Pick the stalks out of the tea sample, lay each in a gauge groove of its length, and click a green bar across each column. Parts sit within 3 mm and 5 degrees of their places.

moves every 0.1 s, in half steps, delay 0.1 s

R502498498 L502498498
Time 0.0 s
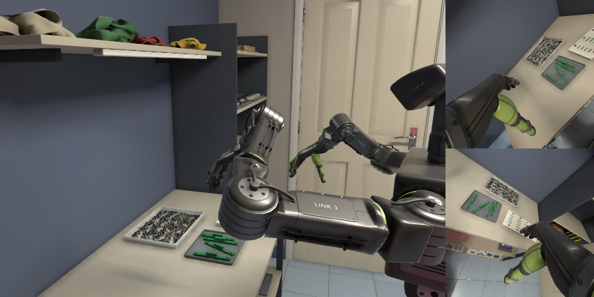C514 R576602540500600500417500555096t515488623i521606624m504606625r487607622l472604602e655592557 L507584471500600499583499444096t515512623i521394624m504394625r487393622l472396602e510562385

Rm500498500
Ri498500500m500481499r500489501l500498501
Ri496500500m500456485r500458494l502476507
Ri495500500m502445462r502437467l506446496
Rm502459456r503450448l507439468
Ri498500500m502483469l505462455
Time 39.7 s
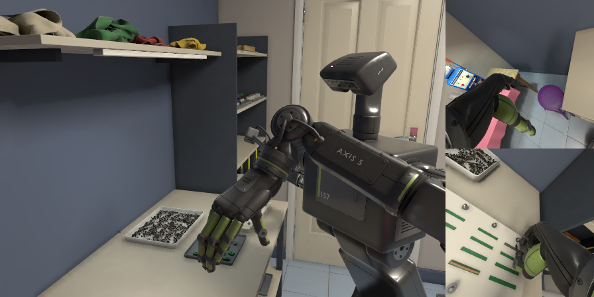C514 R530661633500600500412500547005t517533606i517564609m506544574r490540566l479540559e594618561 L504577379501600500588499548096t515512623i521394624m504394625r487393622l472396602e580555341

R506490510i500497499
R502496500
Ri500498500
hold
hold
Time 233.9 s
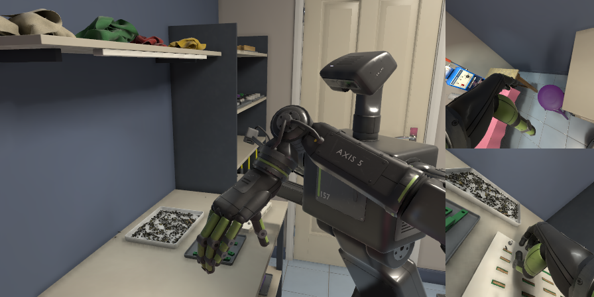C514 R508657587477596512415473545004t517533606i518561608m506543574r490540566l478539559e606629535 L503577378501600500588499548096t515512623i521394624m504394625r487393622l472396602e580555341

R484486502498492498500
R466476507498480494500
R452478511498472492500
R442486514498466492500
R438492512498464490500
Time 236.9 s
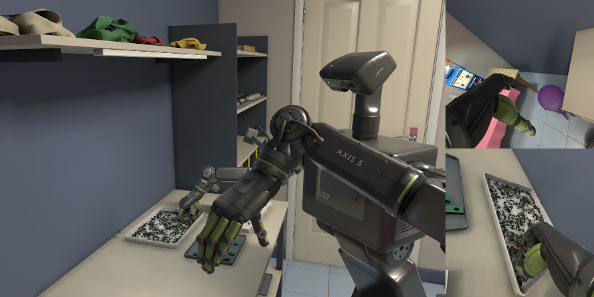C514 R464667589500600500410500456002t517535605i518560608m506543574r490540566l478539559e554611576 L503577378501600500588499548096t515512623i521394624m504394625r487393622l472396602e580555341

Rt501501502i501495500
Rt501502502
Rt500502501i500495500
Rt500502501i500495500
Ri500495500
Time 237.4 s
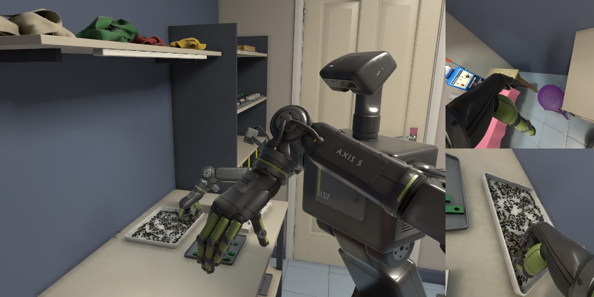C514 R464668589500600500410500456000t517538605i519556608m506544574r490540566l478539559e553611576 L503577379501600500588499548096t515512623i521394624m504394625r487393622l472396602e580555341

Rt500496501i501495499
Rt500498501i500499499
Rt501501500i501497498m500500499r500500499l501500499
R504502500t501503500i501497498m500500497r500500497l501500497
R504494500
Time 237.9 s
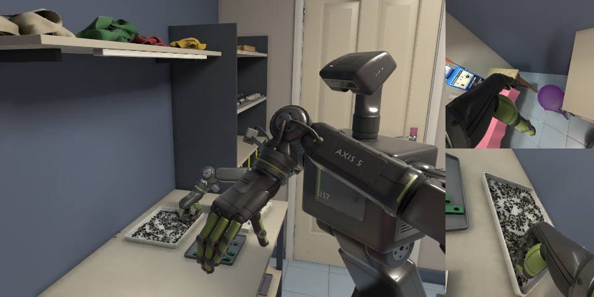C514 R464668589500600500410500456000t517538605i519552608m506544574r490540565l478539559e553611576 L503577378501600500588499548096t515512623i521394624m504394625r487393622l472396602e580555341

R504482500m500500497r500500497l500500497
R502464500m500500497r500500497l500500498
R502454500m500500497l500500498
R502470500m500500497r499501498l500501498
hold
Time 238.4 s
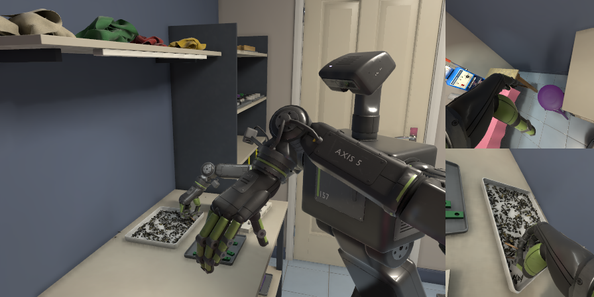C514 R464662589500600500410500456000t518538606i520552608m506544569r491540561l479539555e555609577 L503577379501600500588499548096t515512623i521394624m504394625r487393622l472396602e580555341

Ri500496498m500500497r500501498
hold
hold
R504496498
hold
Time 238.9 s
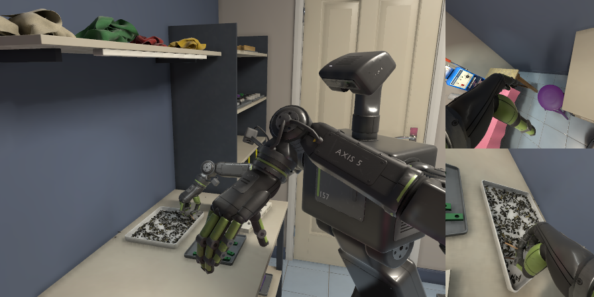C514 R464661589500600500410500456000t518538606i519551608m506544565r490541559l478540553e555608577 L503577379501600500588499548096t515512623i521394624m504394625r487393622l472396602e580555341

hold
hold
hold
hold
hold
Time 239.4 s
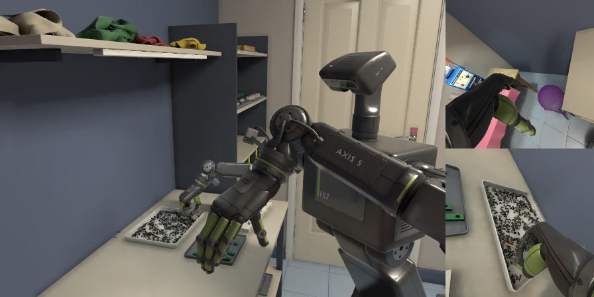C514 R464661589500600500410500456000t518538606i519551608m506544565r490541558l479540553e555608577 L503577379501600500588499548096t515512623i521394624m504394625r487393622l472396602e580555341

hold
hold
hold
hold
hold
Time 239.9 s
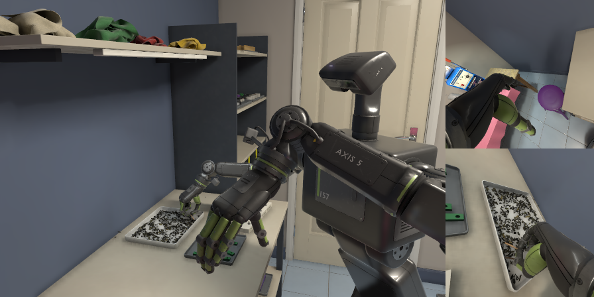C514 R464661589500600500410500456000t518538606i519551608m506544565r490541558l479540553e555608577 L503577379501600500588499548096t515512623i521394624m504394625r487393622l472396602e580555341

hold
R522478509500510500500
R543462521500520500500
R565462530500528502500
R577472536500534502500
R583484540500536500500e578514482
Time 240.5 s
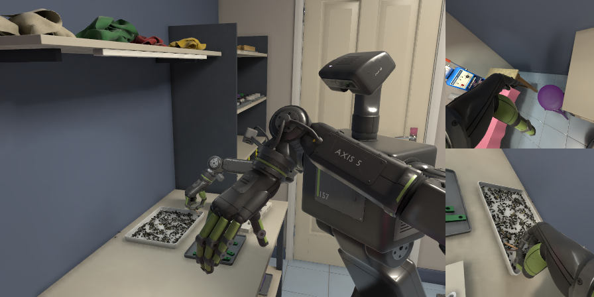C514 R472655593500600500405500468000t518538606i519551608m506544565r490541558l479540553e565608578 L503577379501600500588499548096t515512623i521394624m504394625r487393622l472396602e580555341

R581494540500536498500e569524472
R581500540498538498500
R581500542500538500500e559524464
R583498542500538500500e551530459
R581500538500538500500e549522463
